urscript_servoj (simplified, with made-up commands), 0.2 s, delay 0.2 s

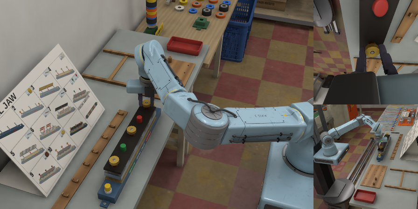R joints -45 76 -94 94 39 113 166, 604 25 111, 0 0 -100, 96 29 0, 27. Torso joints 506. Base. Camera 238 988 1003, 25 -71 -66, -94 -33 0
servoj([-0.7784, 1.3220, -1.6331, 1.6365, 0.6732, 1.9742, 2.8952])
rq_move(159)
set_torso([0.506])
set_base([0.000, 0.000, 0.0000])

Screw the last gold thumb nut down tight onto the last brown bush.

servoj([-0.7593, 1.2289, -1.5238, 1.6281, 0.6591, 1.8248, 2.4178])
rq_move(106)
set_base([0.000, 0.000, 0.0001])
